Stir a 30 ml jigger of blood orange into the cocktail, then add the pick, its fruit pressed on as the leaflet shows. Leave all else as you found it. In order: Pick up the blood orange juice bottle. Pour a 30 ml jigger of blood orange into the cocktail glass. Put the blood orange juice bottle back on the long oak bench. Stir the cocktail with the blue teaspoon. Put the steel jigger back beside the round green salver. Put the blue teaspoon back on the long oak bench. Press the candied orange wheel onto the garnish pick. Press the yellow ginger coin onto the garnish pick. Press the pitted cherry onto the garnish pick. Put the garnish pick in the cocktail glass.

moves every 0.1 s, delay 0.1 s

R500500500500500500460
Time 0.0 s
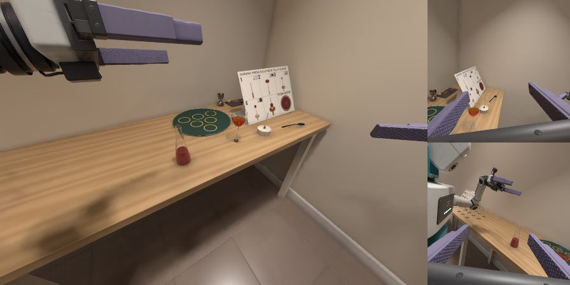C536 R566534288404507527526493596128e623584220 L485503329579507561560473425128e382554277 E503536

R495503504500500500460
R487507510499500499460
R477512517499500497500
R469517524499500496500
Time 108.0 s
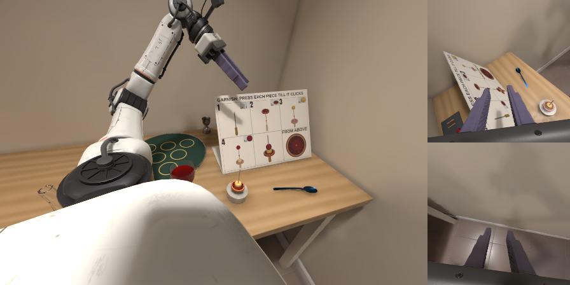C534 R628558206539591512531500405034e586525130 L524526378570570490480507402037e440537353 E563534

L486506556506488505500
L487513555505487505500
L489520554504487505500
L493527551503487504500
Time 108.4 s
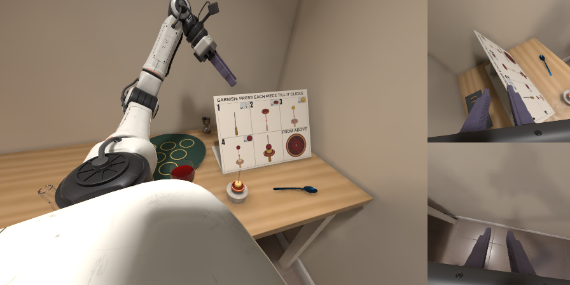C534 R628558206539591512531500405034e586525130 L518531402566575507497512401037e446536355 E563534

L497534547502487504500
L501540541500487504500
L505545534499488503500
L508549527498489503500
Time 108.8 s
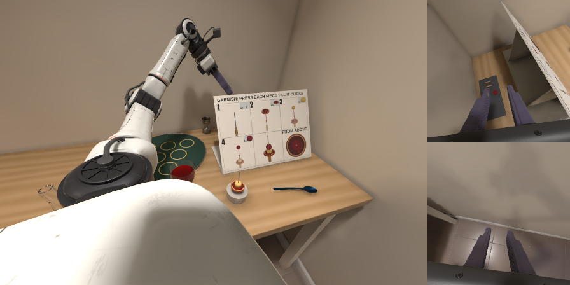C534 R628558206539591512531500405034e586525130 L518548419560578518515511402037e447539355 E563534

L509551522497490502500
L512552517497491501500
L513552513496491501500
L514551509496492500500
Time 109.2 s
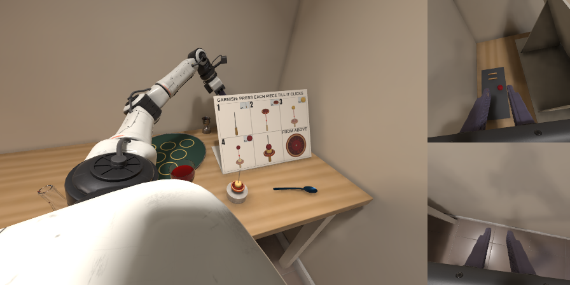C534 R628558206539591512531500405034e586525130 L523570427555581521528505404037e446542355 E563534

L513548508496493500500e504506502
L510538506496495500500e506503502
L508525504498497500500e506504501
L504512501
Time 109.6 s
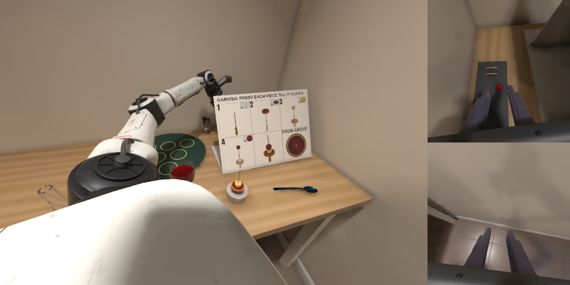C534 R628558206539591512531500405034e586525130 L528586430554582521536500407037e449544355 E563534

L500504500
hold
hold
L506508502
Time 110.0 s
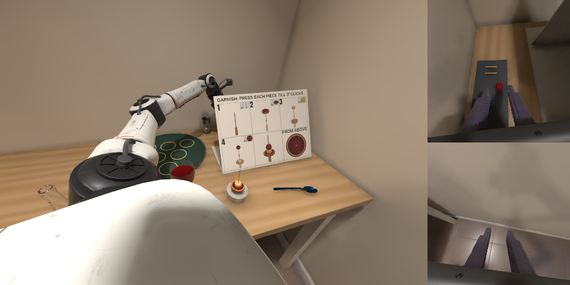C534 R628558206539591512531500405034e586525130 L528587430554582521536501407037e449545355 E563534

L511517504
L514522505499500500500
L514522506
L514519505
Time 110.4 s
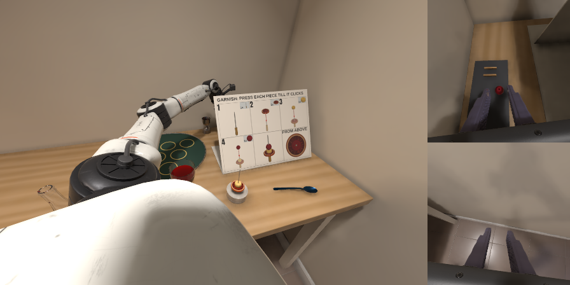C534 R628558206539591512531500405034e586525130 L534596432554582520536500407037e455548357 E563534

L511516504
L505509503
L501503501
L500500500
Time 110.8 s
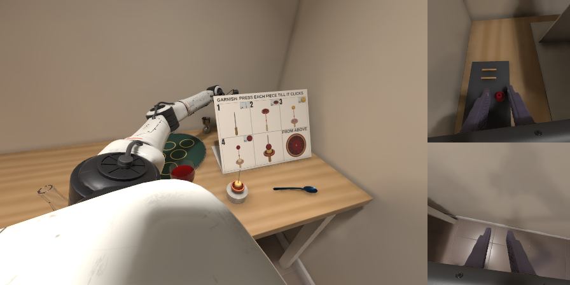C534 R628558206539591512531500405034e586525130 L537600433554582520536500407037e459550357 E563534

L500500500500500500497
L500500500500500500496
hold
hold
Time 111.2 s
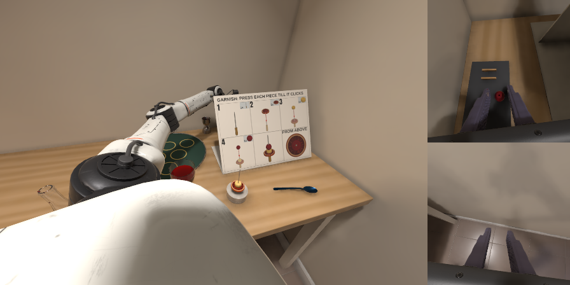C534 R628558206539591512531500405034e586525130 L537600433554582520536500407037e459550357 E563534

hold
L500500500500500500497
hold
L500500500500500500497
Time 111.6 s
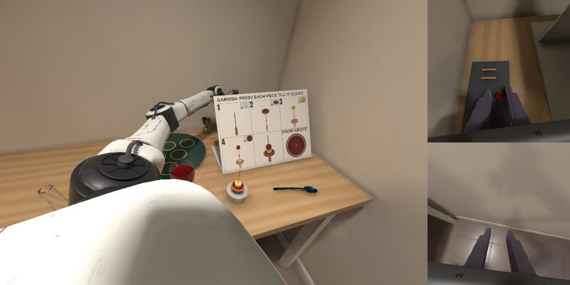C534 R628558206539591512531500405034e586525130 L537600433554582521536500407030e459550357 E563534

hold
L500500500500500500497
hold
L500500500500500500497
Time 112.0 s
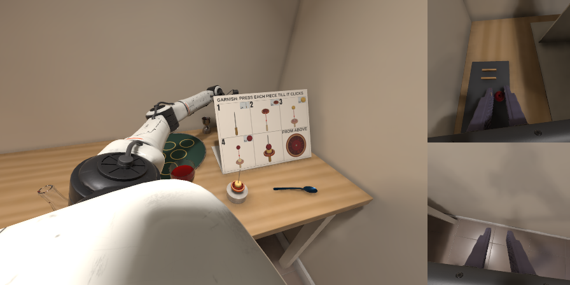C534 R628558206539591512531500405034e586525130 L537600433554582521536500407024e459550357 E563534

hold
L500500500500500500497
hold
hold
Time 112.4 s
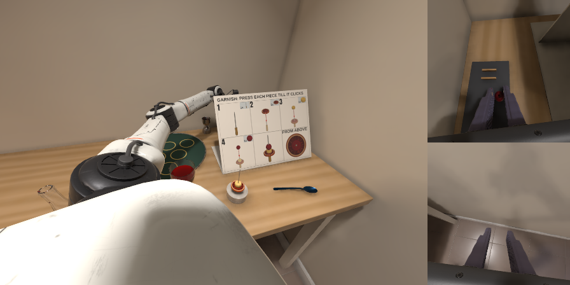C534 R628558206539591512531500405034e586525130 L537600433554582521536500407020e459550357 E563534

hold
hold
L499489500
L498476500500499500500
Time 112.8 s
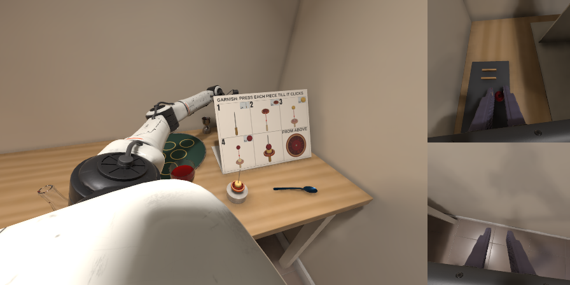C534 R628558206539591512531500405034e586525130 L536599433554582520536500407020e459549357 E563534

L493462500500498500500
L487455499500497500500
L482451499500496500500
L481451499500496500500
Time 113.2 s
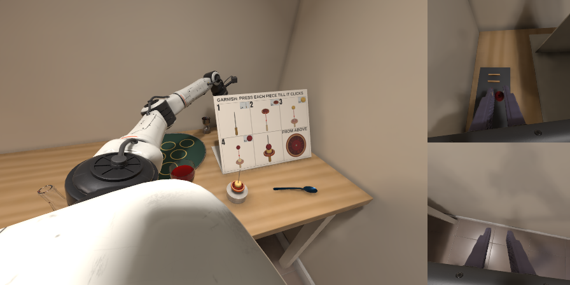C534 R628558206539591512531500405034e586525130 L531580433553582523540500408020e455544357 E563534

L482451497500496500500
L486450493500496500500
L492450488500497500500
L500451483500497500500
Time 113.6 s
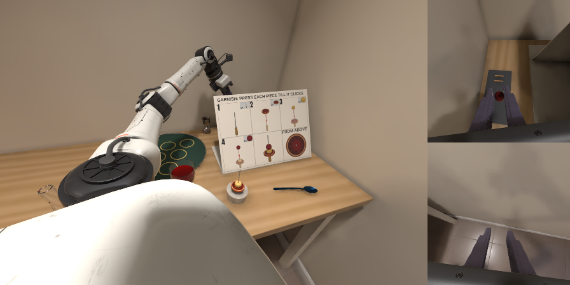C534 R628558206539591512531500405034e586525130 L525558430552582526545500411020e454539357 E563534

L508454478
L513457474500498501500
L518461470
L521465467
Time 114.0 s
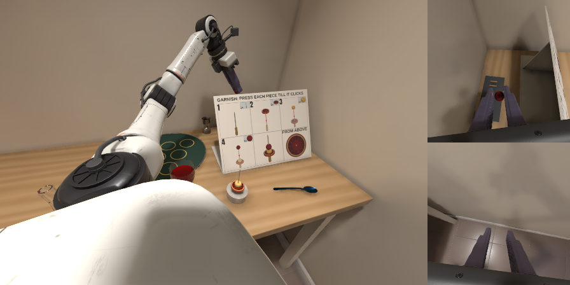C534 R628558206539591512531500405034e586525130 L530539419550582528548501412020e460534357 E563534

L523471462499501500500
L523478458499503500500
L523485454500505500500
L521490452500506499500
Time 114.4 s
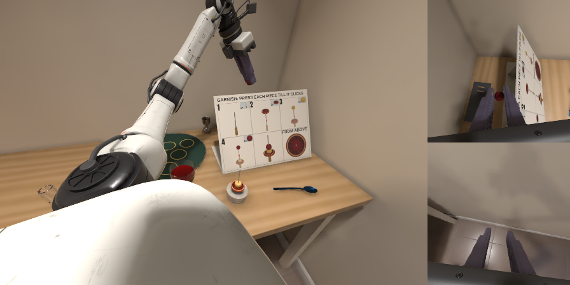C534 R628558206539591512531500405034e586525130 L540529401551582526545501411020e465531357 E563534

L520496450499507500500
L519500449499509500500
L519503448499510500500
L517506448499510500500
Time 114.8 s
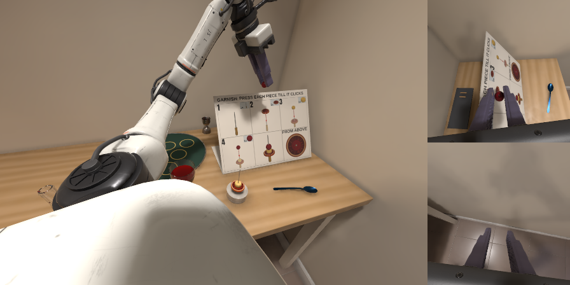C534 R628558206539591512531500405034e586525130 L548528378554582520534501406020e467533358 E563534

L516508447499510500500e501501500
L516510448499511500500e503501500
L515511449499511500500e509503500
L514512452499510500500
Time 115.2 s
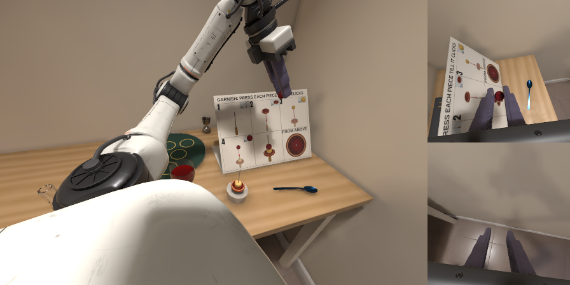C534 R628558206539591512531500405034e586525130 L555531356556582512520501402020e470533358 E563534

L510509463499508500500
L507506475499506500500
L504503487
hold
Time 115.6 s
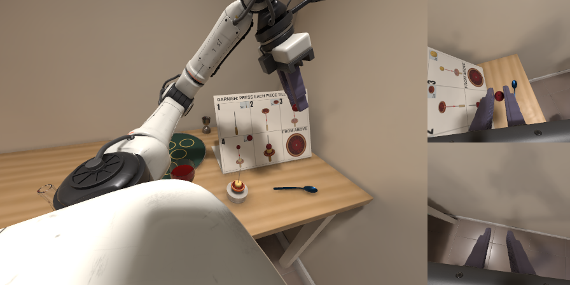C534 R628558206539591512531500405034e586525130 L559534344557582507512500401020e472534358 E563534

L500500500
hold
B499500500
B492500503
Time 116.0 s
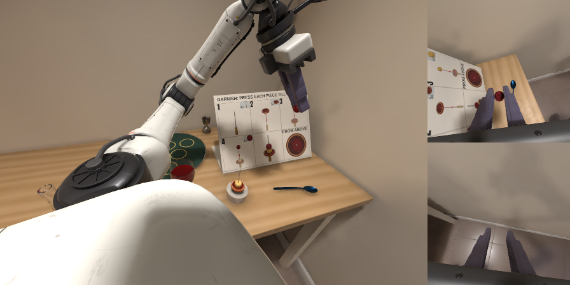C534 R628558206539591512531500405034e586525130 L559534344557582507512500401020e472534358 E563534

B480500510
B467500517
B455499522
R499499500 L498499500 B446499526
